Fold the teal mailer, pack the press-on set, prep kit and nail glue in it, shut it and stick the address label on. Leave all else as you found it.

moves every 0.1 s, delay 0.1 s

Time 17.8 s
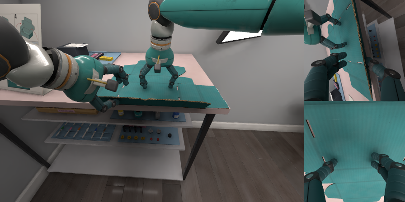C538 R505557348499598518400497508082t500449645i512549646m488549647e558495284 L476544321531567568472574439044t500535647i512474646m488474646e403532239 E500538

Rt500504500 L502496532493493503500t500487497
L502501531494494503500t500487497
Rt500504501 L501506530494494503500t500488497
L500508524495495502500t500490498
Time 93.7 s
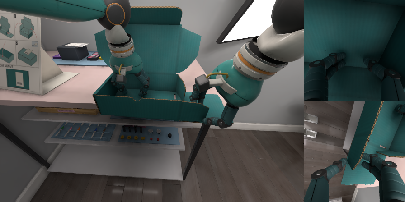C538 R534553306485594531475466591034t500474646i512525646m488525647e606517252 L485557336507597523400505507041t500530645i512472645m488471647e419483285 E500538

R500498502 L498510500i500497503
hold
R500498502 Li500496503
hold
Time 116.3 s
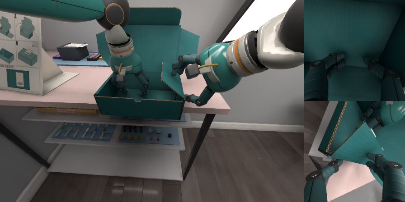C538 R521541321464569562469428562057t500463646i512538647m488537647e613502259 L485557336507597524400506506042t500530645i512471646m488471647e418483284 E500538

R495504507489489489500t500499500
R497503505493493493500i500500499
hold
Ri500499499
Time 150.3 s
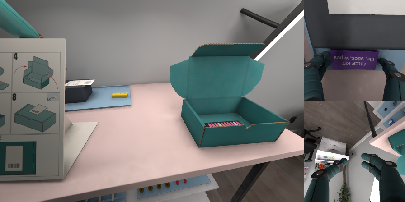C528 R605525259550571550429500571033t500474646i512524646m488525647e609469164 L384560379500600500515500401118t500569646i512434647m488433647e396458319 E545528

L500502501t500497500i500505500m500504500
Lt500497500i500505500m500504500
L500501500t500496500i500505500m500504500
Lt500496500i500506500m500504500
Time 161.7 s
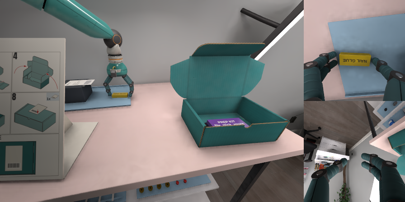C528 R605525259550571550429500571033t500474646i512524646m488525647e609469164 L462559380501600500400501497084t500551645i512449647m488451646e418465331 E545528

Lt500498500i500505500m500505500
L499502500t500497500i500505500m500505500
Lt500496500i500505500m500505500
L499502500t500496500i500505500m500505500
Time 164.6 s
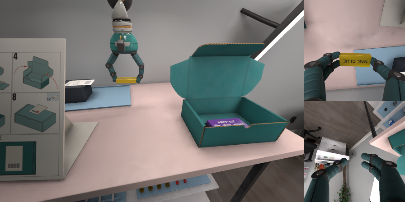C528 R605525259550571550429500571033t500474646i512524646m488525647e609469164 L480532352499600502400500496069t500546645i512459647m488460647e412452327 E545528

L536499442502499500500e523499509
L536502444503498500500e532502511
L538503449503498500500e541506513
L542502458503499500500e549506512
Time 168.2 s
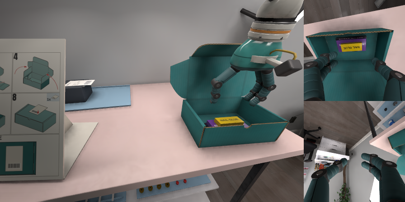C528 R605525259550571550429500571033t500474646i512524646m488525647e609469164 L555535319503598518400502507082t500550645i512452646m488451647e483463326 E545528

L462488501508534498500
L461488501508534498500
L461488501508534498500
L464489500508532499500
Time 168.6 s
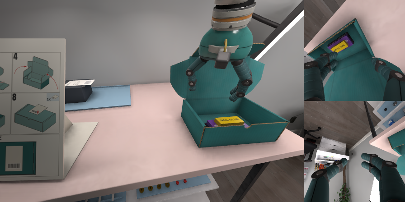C528 R605525259550571550429500571033t500474646i512524646m488525647e609469164 L539529320519595526416502555082t500550645i512452646m488451647e464455332 E545528

L477494500505520500500
hold
L500501500
hold
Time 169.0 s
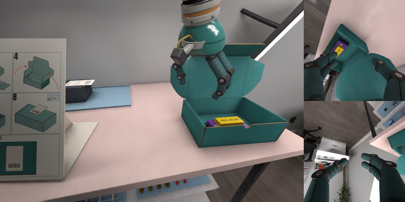C528 R605525259550571550429500571033t500474646i512524646m488525647e609469164 L531527320527593527432499573082t500550645i512452646m488451647e450452334 E545528

L500500500500500500500
hold
B500499501
B501497504
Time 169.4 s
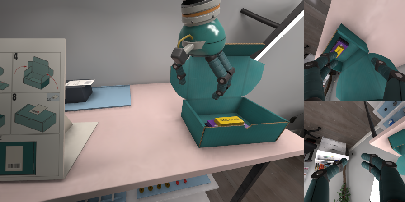C528 R605525259550571550429500571033t500474646i512524646m488525647e609469164 L531527320527593527432499573082t500550645i512452646m488451647e450452334 E545528

B501494508
B502490513
B502486518
B503483522
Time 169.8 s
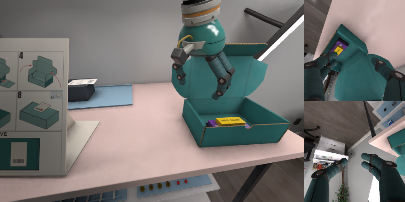C528 R605525259550571550429500571033t500474646i512524646m488525647e608469163 L531527320527593526432499573082t500550645i512452646m488451647e450452334 E545528

B504480526
B504477530
B505474534
B505472537
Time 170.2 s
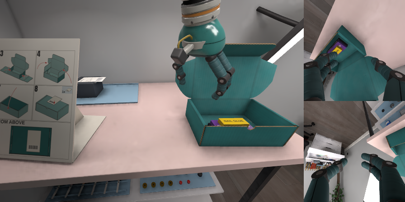C528 R605525259550571550429500571033t500474646i512524646m488525647e607469163 L531527320527593526432499573082t500550645i512452646m488451647e450452335 E545528

B506470540
B506468543
B507466545
B507464547
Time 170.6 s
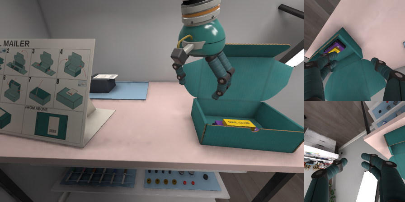C528 R605525259550571550429500571033t500474646i512524646m488525647e607469163 L531527320527593526432499573082t500550645i512452646m488451647e450452336 E545528

B508463548
B508462550
B508461551
B508461551
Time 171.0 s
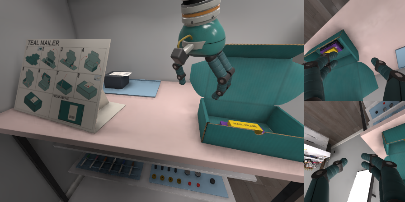C528 R605525259550571550429500571033t500474646i512524646m488525647e606469163 L531527320527593526432499573082t500550645i512452646m488451647e450452336 E545528

B508462551
B508462551
B508462550
B507463548
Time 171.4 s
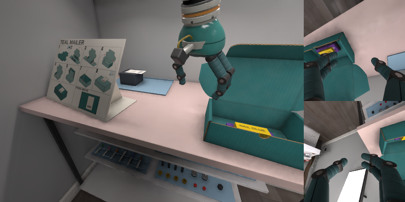C528 R605525259550571550429500571033t500474646i512524646m488525647e607469163 L531527320527593526432499573082t500550645i512452646m488451647e450452336 E545528

B507464547
B507466545
B507468543
B506470540
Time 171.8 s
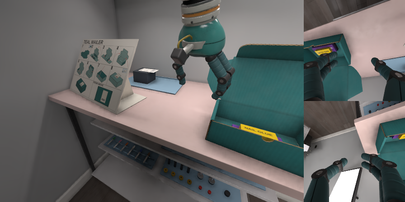C528 R605525259550571550429500571033t500474646i512524646m488525647e607469163 L531527320527593527432499573082t500550645i512452646m488451647e450452336 E545528

B505472537
B504474533
B504477530
B504480526
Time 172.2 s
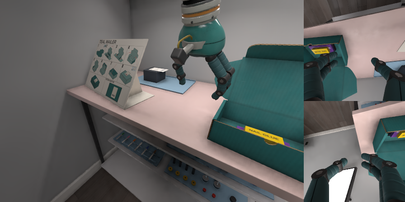C528 R605525259550571550429500571033t500474646i512524646m488525647e607469163 L531527320527593527432499573082t500550645i512452646m488451647e450452335 E545528

B503484522
B502487518
B502490513
B501493509
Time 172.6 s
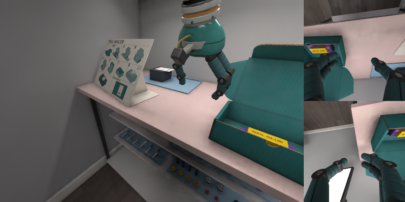C528 R605525259550571550429500571033t500474646i512524646m488525647e608469163 L531527320526593526432499573082t500550645i512452646m488451647e450452334 E545528

hold
hold
hold
hold
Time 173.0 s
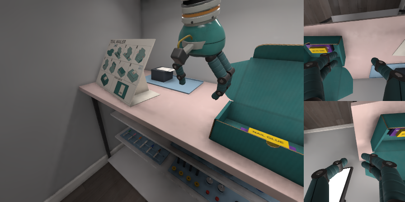C528 R605525259550571550429500571033t500474646i512524646m488525647e609469164 L531527320526593526432499573082t500550645i512452646m488451647e450452334 E545528

hold
hold
E489503
E463509
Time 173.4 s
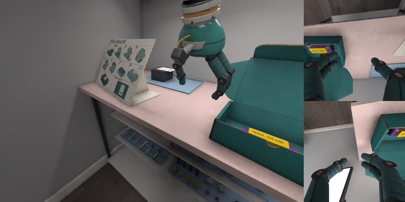C528 R605525259550571550429500571033t500474646i512524646m488525647e609469164 L531527320526593527432499573082t500550645i512452646m488451647e449452334 E545528

E428516
E397523
E378527
E376527
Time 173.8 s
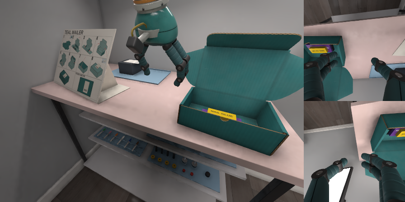C532 R590523290532571563411500546033t500474646i512524646m488525647e623468200 L501525325517593533413499549082t500550645i512452646m488451647e419450314 E527532

E392524
E424517
hold
hold
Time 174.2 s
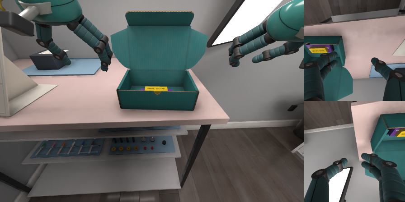C538 R555521323503571571400500504033t500474646i512524646m488525647e623465256 L459523317501593537400499507082t500550645i512452646m488451647e390448272 E502538

hold
hold
hold
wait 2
Le498507500
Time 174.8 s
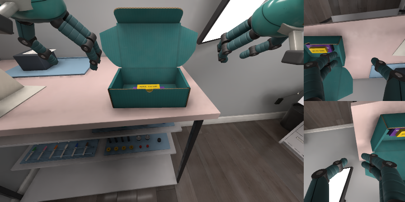C538 R551521325500571571400500500033t500474646i512524646m488525647e622465260 L456523316500593537400499504082t500550645i512452646m488451647e389448268 E500538

Le495518500
Le494527500
L501500500e495530500
L501500500e497531500
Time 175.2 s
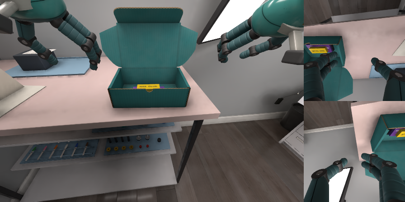C538 R551521325500571571400500500033t500474646i512524646m488525647e622465260 L456523316500593537400499504082t500550645i512452646m488451647e387455268 E500538

Le498532499
Le499533499
L501500500e502533499
Le504535499
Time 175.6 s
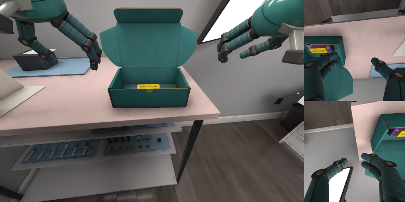C538 R551521325500571571400500500033t500474646i512524646m488525647e622465260 L456523316500593538400499504082t500550645i512451646m488451647e386468268 E500538

L501500500e506535498
Le508536498
L501500500e510536498
Le513536498
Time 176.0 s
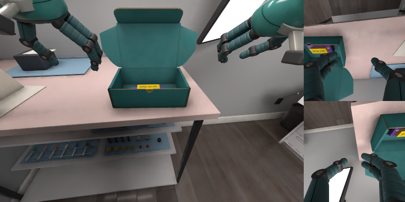C538 R551521325500571571400500500033t500474646i512524646m488525647e622465260 L456523316500593537400499503082t500550645i512451646m488451647e388484267 E500538

Le513531498
hold
hold
hold
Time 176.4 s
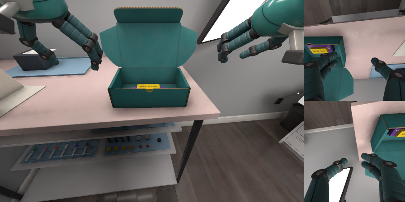C538 R551521325500571571400500500033t500474646i512524646m488525647e622465260 L456523316500593537400499503082t500550645i512451646m488451647e392495266 E500538

hold
R497495526496491494500 L498500520505516499500t500496500i500504500m500503500
R495490551492481488500 L495500540510531498500t500487500i500513500m500511500
R494488556490476491500e484478516 L490501547510534498500m500512500
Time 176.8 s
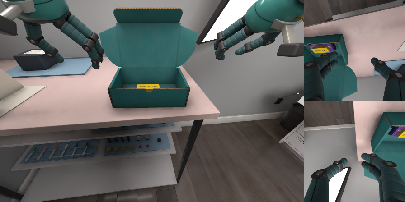C538 R550520332498574568401506491033t500474646i512524646m488525647e620464262 L456523322507591542402499519078t500548645i512453646m488452647e390495265 E500538

R496490548489475496500e486481512 L487501545508532498500t500491500i500512500m500512500
R499490541492474501500 L486500541507528496500t500490500i500512500m500512500
R501493532496475507500 L485498537506522493500t500489500i500511500m500512500
R504499526498476511500 L485499533505518490500t500498500i500501500m500501500
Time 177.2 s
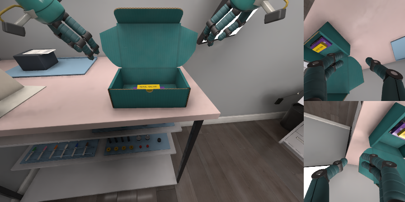C538 R548516351478582552411506454033t500474646i512524646m488525647e614457267 L451523340531584544419499558049t500534646i512469646m488467647e385492261 E500538

R505501524499477513500 L485497533505516488500t500495499i500504500m500505499
R507504521504477516500e499541501 L484492535505512484500t500499500i500500501m500501500
R510507518508478520500e498557499 L483486536506509481500t500494499i500504499m500505499
R510508511507486515500e496544498 L488489525505505486500t500499500i500501500m500501500
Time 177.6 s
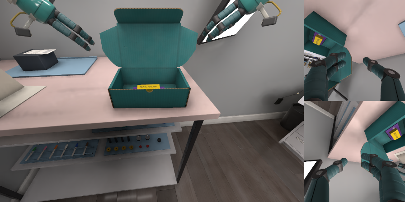C538 R550517360445573540433489427033t500474646i512524646m488525647e614467268 L445520355556572541433510574040t500529645i512472647m488472646e387493262 E500538

R505504504 L495496510502502494500t500498500i500502500m500502500
R500497500502499501500 L499497501t500495499i500505499m500504499
Lt500500501i500501500m500501500
Lt500496499i500503499m500503499
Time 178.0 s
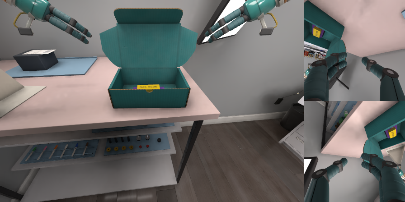C538 R551518362434565538441486421033t500474646i512524646m488525647e613479268 L443517359564565541437514577033t500525645i512476646m488475646e390494264 E500538

Lt500501501i500499501m500500501
hold
L499500500m500499501
hold
hold
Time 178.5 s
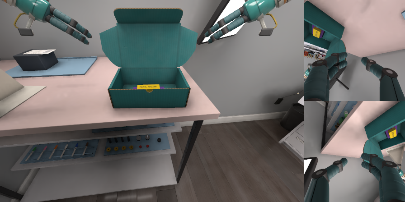C538 R551518362434565538440486421033t500474646i512524646m488525647e613479268 L443518359564565541437514576034t500526646i512475647m488475647e390495264 E500538

hold
R487501498499500500500 L513500501499500500500
R474501497498500500500 L526501501
R470501498 L531502501
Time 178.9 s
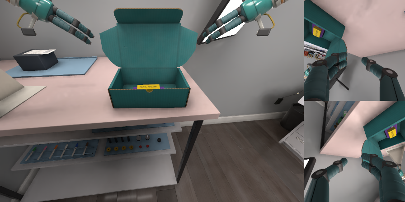C538 R547518361434565538441486421033t500474646i512524646m488525647e612479268 L446518360564565540437515576034t500526646i512475647m488475647e391495265 E500538

R473501499 L528501501499500500500
R474501499 L526500500
R477501500 L523501500
R485501500 L515501500
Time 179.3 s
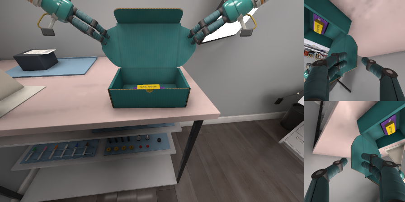C538 R536519361435566537440485421033t500474646i512524646m488525647e608479271 L458518360564566539437515576034t500526646i512475647m488475647e395496268 E500538

hold
L500500500
hold
Rt500505500i500497501m500496500 Lt500495500i500505500m500505500
Ri500496501m500495500
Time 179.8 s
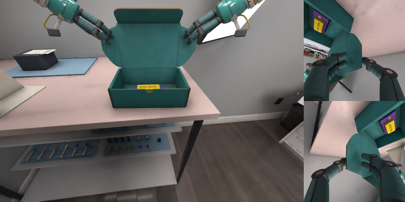C538 R533519361434566537440485421033t500474646i512524646m488525647e607479272 L461518360564566539437515576034t500526646i512475647m488475647e397496269 E500538

Rt500505500i500496500m500495500 Lt500494500i500506500m500505500
Rt500505500i500494500m500495500 Lt500495500i500506500m500505500
Rt500505500i500494500m500495500 Lt500495500i500506500m500505500
Rt500505500i500495500m500495500 Lt500495500i500506500m500505500
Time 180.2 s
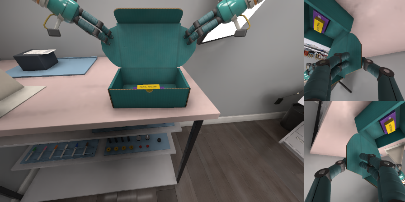C538 R533519361434566537440485421021t500481646i512519647m488519647e607479272 L461518360564566539437515576020t500519646i512482647m488481647e397496269 E500538

Rt500505500i500494500m500495500 Lt500495500i500506500m500505500
Rt500505500i500494500m500495500 Lt500495500i500506500m500505500
Rt500499500i500495500m500495500 Lt500499500i500506500m500501500
Ri500494500m500500499 Li500506500
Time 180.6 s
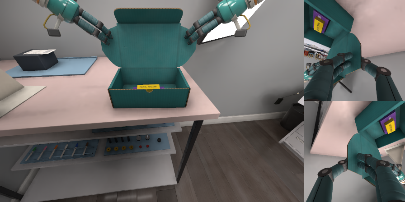C538 R534519361434566537440485421010t500486646i512512647m488514647e607479272 L461518360564566539437515576010t500514646i512489647m488485647e397496269 E500538

Ri500494500 Li500506499m500500499
Ri500494500 Lt500494498i500503498m500506498
Rt500505498i500497498m500496499 Lt500486494i500508496m500512496
Rt500514495i500493496m500490497 Lt500479490i500512493m500518493
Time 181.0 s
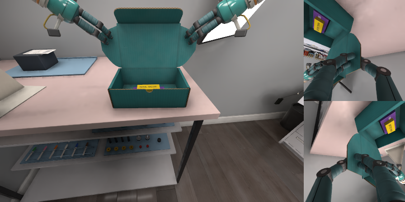C538 R533519361434566537440485421009t500484646i512506647m488514646e607479272 L461518360564566539437515576006t500513645i512494646m488485647e397496269 E500538

Rt500521490i500488493m500484494 Lt500480489i500514492m500519492
Rt500520490i500487493m500483493 Lt500482490i500515492
R500500499500502500500i500485492 L500500500501498501500t500482491
R500500494501509498500e511488494 L501500494502492502500
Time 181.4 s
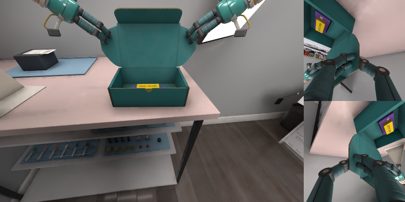C538 R533519361434566537440485421000t500490644i512504645m488510645e607479272 L461518360564566539437515576000t500509644i512495645m488489646e397496269 E500538

R498500488502516497500e518479490 L503499488503485503500
R496500484503518497500 L504499485503481503500
R495500483503518498500 L506500485503480503500
R493501484503519498500 L507500487504481502500
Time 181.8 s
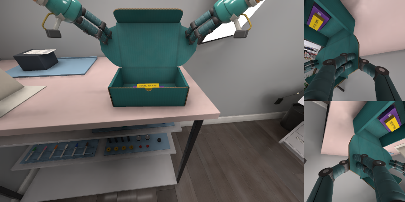C538 R532518357447566553424491436000t500490644i512504645m488510645e612473270 L462518355551567555422509561000t500509644i512495645m488489646e392497265 E500538

R492502486503519498500 L508500488504481502500
R491502488503519498500 L509500488504481502500
R490502489504519498500 L510500489505480502500
R489502490504520499500 L511500491505480501500
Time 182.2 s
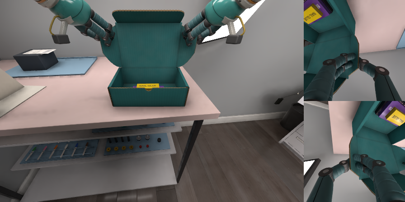C538 R530518351467564569409496459000t500490643i512503645m488508645e613473269 L464518350531565570407503537000t500509644i512495645m488490646e392501262 E500538

R489503490504520499500 L512500491505481501500
R489504490504519499500 L512501491505481501500
R488504491505519499500 L513501491505481501500t500483491i500515492m500513494
R488505491506519500500 L513502492506481500500
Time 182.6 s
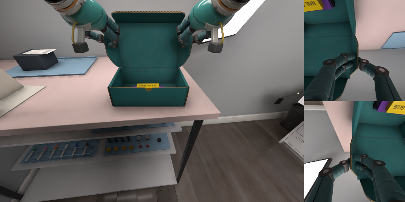C538 R527519347489559580401499486000t500490643i512504645m488507645e605480273 L468519346508559580400500509000t500509644i512495645m488491645e401508265 E500538

R487507490507518501500 L514503492508482499500
R487508490508517501500t500516492m500490495 L514505491509483499500
R488509489509515501500 L513506490510485499500
R492512487511510502500e479518502 L509509488512490499500
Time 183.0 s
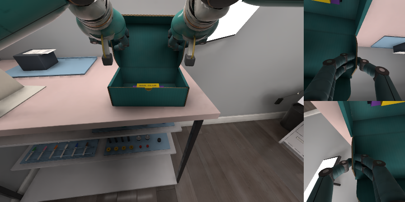C538 R522520343510549587401497512000t500490643i512505645m488506644e593489278 L472520342487550586401502483000t500509644i512495645m488493645e413514267 E500538

R495515485513505502500 L506512486514495499500i500516491m500509495
R498518483514501501500i500484491 L503515484516500500500
R500520483515498500500 L502517484516503501500
R501521485515496499500 L500518486515505501500
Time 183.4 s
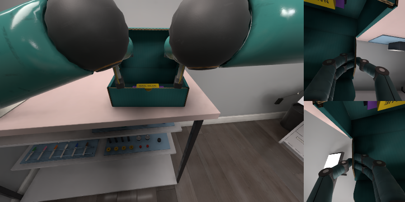C538 R521525338514530594402491518000t500490643i512505645m488505644e588497277 L474525336481530593403508478000t500508644i512494645m488493644e416522262 E500538

R502522486514494498500 L500519487515506502500e484508483
R503523487513494497500 L499520488514507504500i500518490m500508496
R503523489512494496500e503512492 L499519490513507505500
R502516493507496497500 L499513494
